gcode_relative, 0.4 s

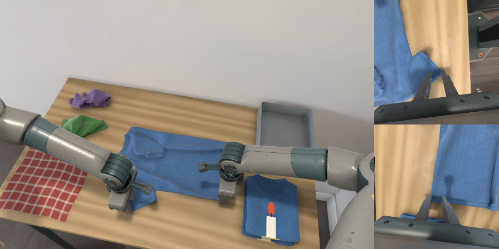R 532 -160 30, 0 0 -100, 100 -1 0, 32. L 438 145 30, 0 0 -100, -100 0 0, 32. Base. Camera 143 -81 961, 58 8 -81, 17 -98 2

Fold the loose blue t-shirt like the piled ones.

T1 G91 G1 X-0.6 Y-0.2 Z-13.0
T2 G91 G1 X0.4 Y0.1 Z-12.9
